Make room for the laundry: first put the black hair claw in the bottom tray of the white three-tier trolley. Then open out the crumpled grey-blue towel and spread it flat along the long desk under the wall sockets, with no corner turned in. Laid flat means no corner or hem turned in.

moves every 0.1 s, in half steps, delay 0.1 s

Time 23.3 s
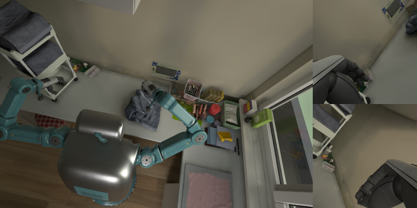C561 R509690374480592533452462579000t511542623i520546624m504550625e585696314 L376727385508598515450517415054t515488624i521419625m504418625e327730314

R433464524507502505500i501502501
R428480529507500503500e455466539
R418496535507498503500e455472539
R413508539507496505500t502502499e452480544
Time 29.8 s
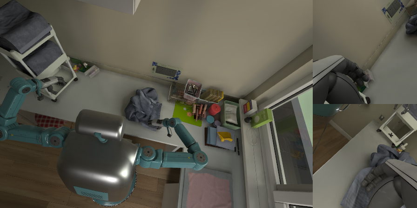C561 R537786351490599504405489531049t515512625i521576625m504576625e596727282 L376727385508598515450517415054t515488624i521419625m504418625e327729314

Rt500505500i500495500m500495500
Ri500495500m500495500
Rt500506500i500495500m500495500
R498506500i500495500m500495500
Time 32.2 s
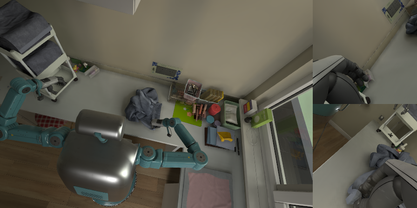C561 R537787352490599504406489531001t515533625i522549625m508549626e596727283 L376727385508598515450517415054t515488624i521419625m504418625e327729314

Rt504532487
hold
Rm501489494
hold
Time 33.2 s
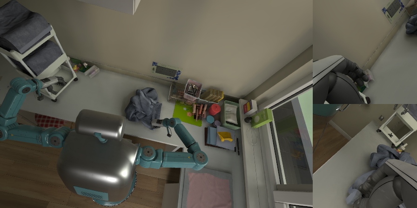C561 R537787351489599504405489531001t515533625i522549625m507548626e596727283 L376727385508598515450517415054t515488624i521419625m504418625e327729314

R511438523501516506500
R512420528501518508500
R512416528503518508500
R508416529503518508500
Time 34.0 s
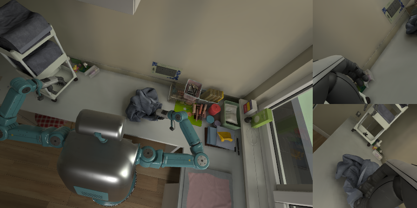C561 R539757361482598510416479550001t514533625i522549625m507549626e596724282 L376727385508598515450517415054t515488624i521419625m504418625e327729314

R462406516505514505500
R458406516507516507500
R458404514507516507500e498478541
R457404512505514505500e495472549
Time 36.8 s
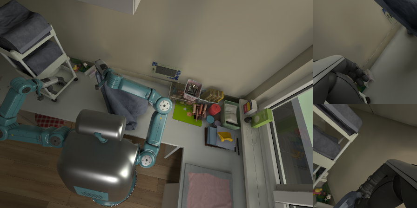C561 R439691403468586540457449575001t513533625i522549625m507549627e533684348 L376727385508599515450517415054t515488624i521419625m504418625e327729314

R483504507502500502500e488506504
Re502500500
R502498500502500502500
hold
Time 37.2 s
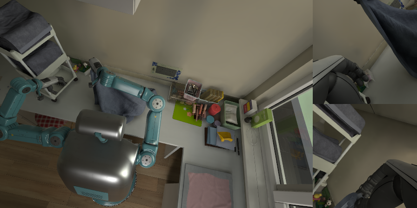C561 R432693406466585541458448574001t513533625i522549625m507549627e526685350 L377727385508599515450517415054t515488624i521419625m504418625e327730314

hold
hold
R500500500
hold
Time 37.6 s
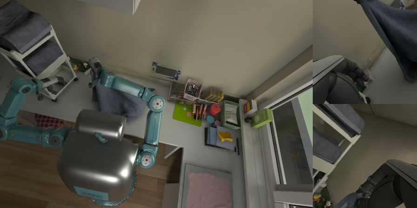C561 R432693406466585541458447574001t513533625i522549625m507549627e527685349 L376727385508598515450517415054t515488624i521419625m504418625e327730314

hold
hold
hold
hold
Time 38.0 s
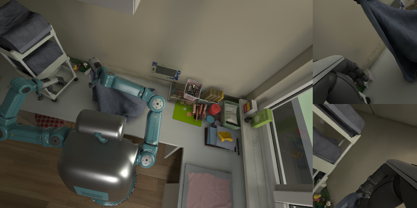C561 R432693406466585541458447574001t513533625i522549625m507549627e527685349 L376727385508598515450517415054t515488624i521419625m504418625e327730314

hold
hold
hold
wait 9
R503544491492500503500
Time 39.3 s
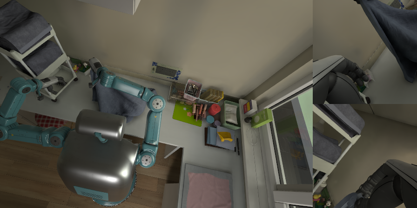C561 R432693406466585541458447574001t513533625i522549625m507549627e527685349 L376727385508598515450517415054t515488624i521419625m504418625e327730314

R506588485487500506500
R508606485485502508500e527546520
R506604483483502509500e527546518 Le500500498
R505604481483500509500e523550517
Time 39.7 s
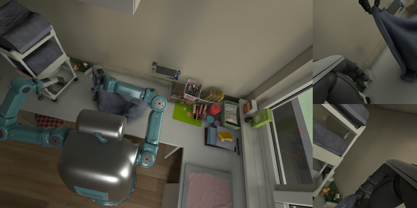C561 R433708403463586535461451578001t513533625i522549625m507549627e531692353 L377727386508599515450517415054t515488624i521419625m504418625e327730314

R506604483485502508500
R500602490483502509500
R495596497483502509500
R491590505487502506500e496560515
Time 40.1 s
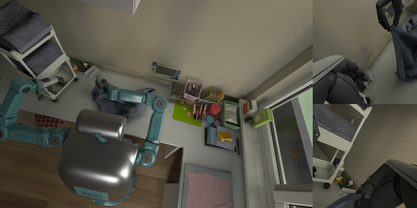C561 R433730400458587525465459584001t513533625i522549625m507549627e535704356 L377727385508598515450517415054t515488624i521419625m504418625e327729314

R484586513489502506500e488554512
R475582522491502507500e477554511
R470576531493502507500
R469574537493504505500
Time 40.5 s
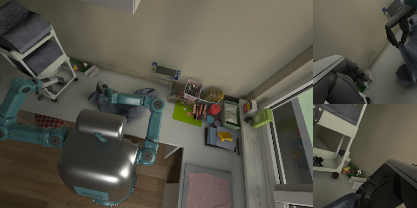C561 R429749402453587518468465588001t513533625i522549625m507549627e532717359 L376727385508598515450517415054t515488624i521419625m504418625e327729314

R465572540493504505500
R464570540493504505500
R464568540493504505500e451562495
R464568542493502507500
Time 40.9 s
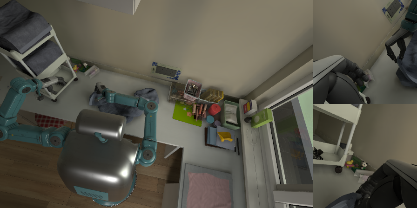C561 R422765410451586514471469591001t513533625i522548625m507549627e523729360 L376727385508598515450517415054t515488624i521419625m504418625e327730314

R464570542493502507500t506531487
R464572542493504505500t505522492i498490495m498495495
R467566537495504505500t503503498i500509500m498512500
R479540523497504505500t503490500i500520501m499518500
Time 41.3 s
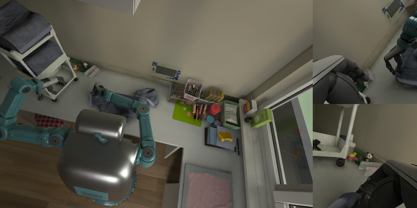C561 R414780419447585509474473593001t512533625i521549625m506550626e510740358 L376727385508599515450517415054t515488624i521419625m504418625e327729314

Rt503485500i500521499m499521500
Rt500482501i499518498m499514498
Rt498483501i500508499m499507499
Rt497485501i500501501m500501500
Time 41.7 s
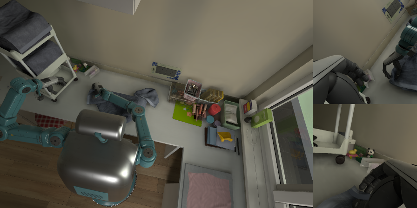C561 R411784421446583509476475594028t518528623i521571625m504571626e505742356 L377727385508598515450517415054t515488624i521419625m504418625e327729314

R500504502t496486501i500498501
R498482512t495488501
R499454520t494490501
R507428509
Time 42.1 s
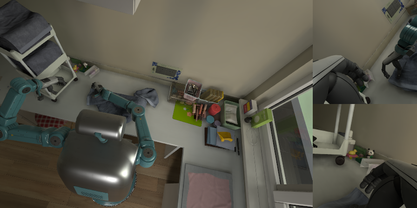C561 R411783422446584508476475594040t517517624i521573625m504572626e504741357 L377727385508599515450517415054t515488624i521419625m504418625e327729314

R517412491t498501500
R529412479t501507500 L504500501
R541420474502498498500t502502500i500506500m500506500e565454513 L507502505
R558434471505490493500t502495500i500511500m500512500e576454509 L513502508498496500500
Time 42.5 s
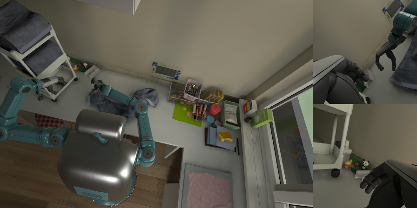C561 R414766422446584509476474594043t513514624i521572625m504572626e510733359 L377727386508598515450517415054t515488624i521419625m504418625e327729314

R572450471510484488500t501488500i500516500m500516500e587458501 L520502513496494501500
R587464473514480484500 L527504518496492503500
R595472474513480482500i500506500 L529506520496492503500
R597476473511480482500 L531504520496492501500
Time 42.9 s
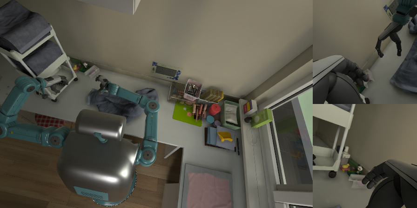C561 R429754416452587511465470589066t515507625i521588626m504588626e528724360 L381727388507599513454515413054t515488624i521419625m504418625e327726317

R597476471514478484500e593464474 L531502520496490501500
R597476471514478484500e592462466 L531504520496490503500
R599478473513480482500e585468461 L531504520496492503500
R599482475513480482500e580474456 L530508522496492501500
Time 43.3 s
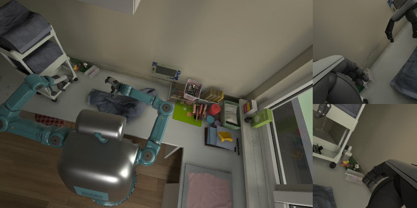C561 R451749410461591514449466579070t515504624i521589626m504589626e549717355 L387728393505599511460512409054t515488624i521419625m504418625e329721324

R598488477511480482500e574480453 L530512524496492501500
R598496481506484485500e568490451 L532520524496490503500
R599504487502488488500e562500452 L532526526494490503500
R600516491498490488500e556508453 L532534527494488501500
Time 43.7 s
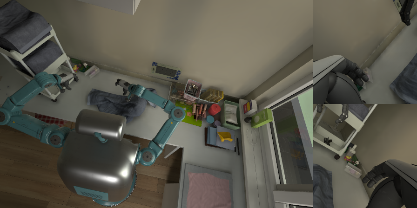C561 R472746406470594517435467568070t515504624i521589626m504589626e565713345 L394731398503600508466508406054t515488624i521419625m504418625e331716331

R600524495494492489500 L533538529494488501500
R599526497494494489500 L531542530494488501500
R599526497494494487500 L531544532494488501500
R599528497494494487500 L533544531492488501500
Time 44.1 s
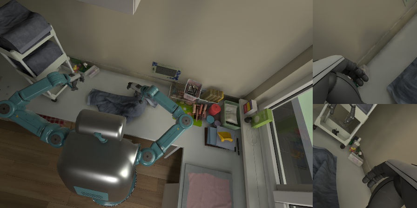C561 R494751404477596514429473565070t515504624i521589626m504589626e577716335 L401739404502600503474503404054t515488624i521419625m504418625e335713340

R601528497496494488500 L533544531492488503500
R601530497494492489500e525512466 L533544531494488503500e531486542
R599528497494492489500e520508471 L533544531494488501500e532486540
R597526498496494488500e517508475 L531542530494488501500
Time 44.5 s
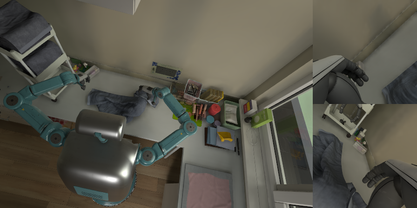C561 R516757404485598509424482562070t515504624i521589626m504589626e583720327 L408749410500600497483497402054t515488624i521419625m504418625e341710349

R593526498496494488500 L530540528494490501500
R559516499 L519526517496494501500
hold
R500500498
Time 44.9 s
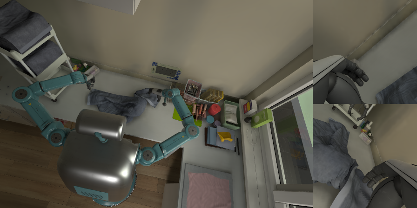C561 R534762404491599506420489559070t515504624i521589626m504589626e586722323 L413757416500600492490492401054t515488624i521419625m504418625e348709357

L500498500502500500500
hold
R500500500 L500500500
R500504500 L500506500t500502500i500498500m500498500
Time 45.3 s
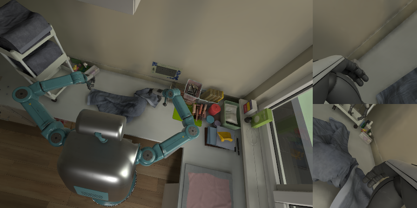C561 R534762403491599506420489559070t515504624i521589626m504589626e586722323 L413756416500600493490493401054t515488624i521419625m504418625e348709357

R506530497500494498500 L496540511500506500500
R514558496500488498500 L491578522500512500500
R516570496500484500500 L490596526500516502500
R513570494500486500500 L489592522500514502500e501530506
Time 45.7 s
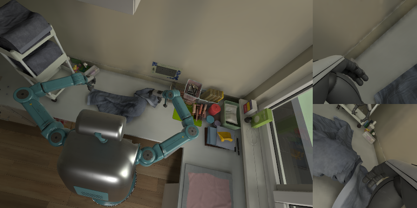C561 R536768403492600506417490556070t515504624i521589626m504589626e586725323 L413765418500600493486493401057t515489624i521417625m504417625e347713358

R507566495500490500500 L492582513500510500500e503522506
R504558497 L495568507
R502536500 L498540502
hold
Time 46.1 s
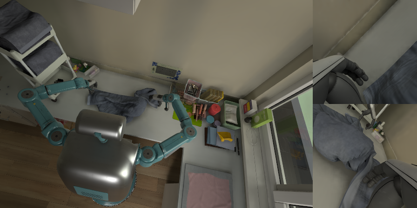C561 R538782402491599505413490549070t515504624i521589626m504589626e586731323 L411783422498600493478493403057t515489624i521417625m504417625e348719359

R500500500
hold
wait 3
R500502500 L500502500
R500504500 L500504500
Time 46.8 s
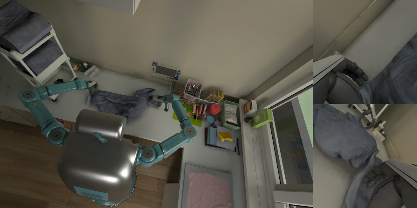C561 R538784402491599505413490549070t515504624i521589626m504590626e586732323 L411784422498600493478493403058t515489624i521417625m504417625e348719359

R500508500 L500506500t500501500
R498508500 L500508500
R498508500t500504500i500496500m500496500 Lt500495500i500505500m500504500
R500508500t500505500m500495500 L500504500m500505500
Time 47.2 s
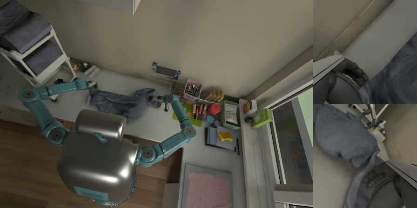C561 R538785402491599505413490549070t515504624i521589626m504590626e585733323 L411785422498600493479493403058t515490624i521417625m504417625e348720359

R500510502t500505500i500496500m500495500 Li500505500m500505500
R500510502t500504500i500496500m500495500 L500504500t500496500i500505500m500505500
Rt500504500i500496500m500495500 L500506500t500496500i500505500m500505500
R500508500t500504500i500495500m500495500 L500506502t500496500i500505500m500505500
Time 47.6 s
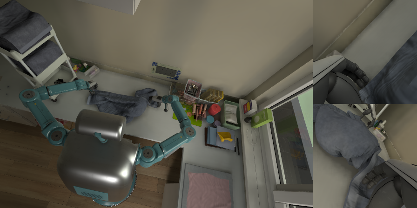C561 R537786402491599505413490549061t515509624i521585626m504585626e585733323 L411786422498600493479493403048t515486624i521423625m504422625e348720359

R500510500t500504500i500495500m500495500 L500506502t500496500i500505500m500505500
Rt500504500i500495500m500495500 L500506500t500495500i500505500m500505500
Rt500504500i500495500m500495500 L502506500t500495500i500505500m500505500
Rt500504500i500495500m500495500 Lt500495500i500505500m500505500
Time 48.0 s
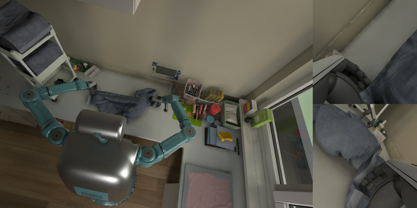C561 R537786402491599505413490549052t515513624i521579626m504581626e585733323 L411786421498600493479493403039t515483625i521429625m504429625e348720359

R502510500t500504500i500495500m500495500 L500506502t500494500i500505500m500505500
Rt500504500i500494500m500495500 Lt500494500i500505500m500505500
Rt500504500i500494500m500495500 L500508500t500494500i500505500m500505500
R502512500t500504500i500494500m500495500 Lt501493500i500505500m500505500
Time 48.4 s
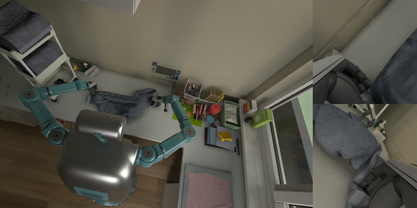C561 R537786402491599506413489549043t515518624i521574626m504577625e585734323 L411787422498600493479493403030t515480625i521435625m504435625e348720359

Rt500504500i500494500m500495500 Lt501492500i500505500m500505500
Ri500494500m500495500 Lt501492500i500506500m500505500
Rt500503501i500494500m500495500 L500508502t500495500i500506500m500506500
Rt500503500i500493499m500495500 Lt500498499i500507499m500506499
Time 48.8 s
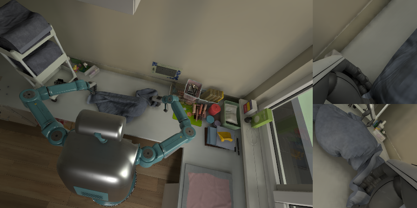C561 R537786402491599506413489549033t515522624i521567626m504573625e585734323 L411787421498600493478493403019t515475625i521441626m504441626e348720359

Rt500504500i500493499m500495500 L500510500i500507499m500506499
Rt500505500i500494500m500495500 Li500507499m500506499
Ri500496500m500501500 Lm500505500
Rt500504500i500495500 Li500506499m500505500
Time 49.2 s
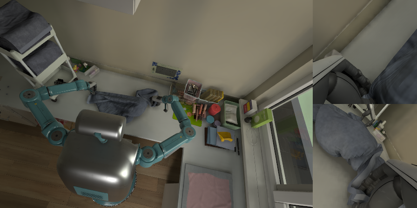C561 R537786402491599506413489549023t515526624i521559625m504569625e585734323 L411787422498600493479493403013t515475625i521447626m504447625e348720359

Rt500505500i500494500 Lt500497500m500503500
Ri500494500 Lt501487498i499507497m500503498
R502512500t500505500i500493499 Lt502475494i498514494m501507496
Rt500505500i500491498 Lt504466488i497519491m501510494
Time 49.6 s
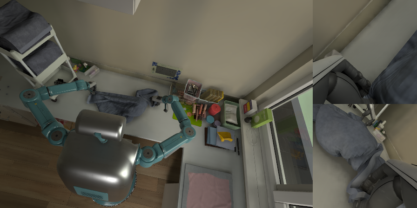C561 R537786402491599506413489549017t515531625i521556627m505570624e585734323 L411787422498600493479493403009t515475625i521451625m504450626e348720359

Rt500506500i500496499 L498510500
Rt500507500 Lt504469488i497518491m500510495
Rt501507498i499493498m500500501 Lt504468488i497518491m500511495
Rt502518494i498485495m500495500 Li497519490
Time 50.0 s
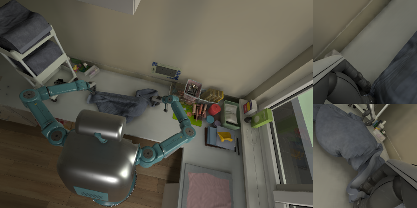C561 R537786402491599506414489549014t514533626i521553626m505570624e585734323 L411787421499600493479493403003t514471624i521453625m504452625e348720359

R502512500t504528488i497479490m500491498 Lt504468488m501510495
Rt505531487i497477489m500491498 L500510500
hold
hold
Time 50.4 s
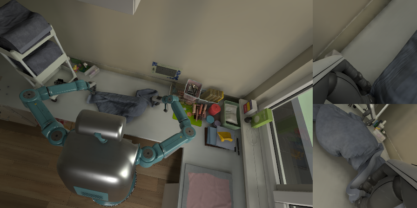C561 R537787402491599506413489549006t514537624i522551626m505564623e585734323 L411787421498600493479493403002t514470625i521453625m506453625e348720359

Rm500497499
hold
Ri495477489
Rt505529487
Rm500497499
R496496501500506500500 L498504498
R488468504498522502500 L495494495
R481440507499534504500m500497499 L495484493
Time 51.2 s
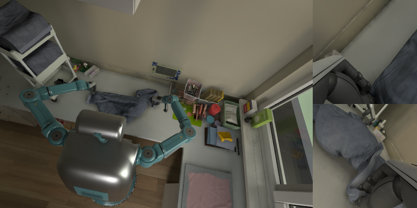C561 R537786402491599506414489551004t514537624i523551626m505562623e585733323 L411787421498600493479493403002t514470625i521453625m505453625e348720359

R477426506501538504500i495477489 L493476491t504468487
R477428506501538504500 L495472491
R477430508501538506500 L497472490
R477430508501538506500e502458498 L495474491
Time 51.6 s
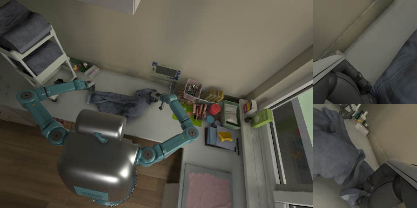C561 R532772403490599508431488571003t513538624i523551626m505561623e587726320 L410782419498600493478493403002t514470625i521453625m505453625e346719357

R477430508501538506500t506529487 L495474491
R477428508501538506500 L495474491
R477428508499538506500 L495472493
R479430507499538504500 L495474491
